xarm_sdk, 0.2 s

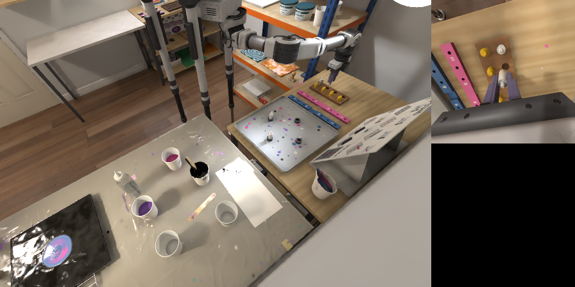R 764 147 79, 0 1 -100, 42 91 1, 17. Base. Camera 750 -942 774, -37 48 -79, 85 51 -9
arm.set_servo_cartesian([764.5, 146.5, 79.1, 179.6, -0.3, 155.4])
arm.set_gripper_position(128)
base.move(0.0, 0.0, 0.0)

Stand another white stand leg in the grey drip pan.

arm.set_servo_cartesian([762.7, 101.9, 99.1, 179.6, -0.5, 155.3])
arm.set_gripper_position(0)
base.move(-0.1, -0.2, 0.0)
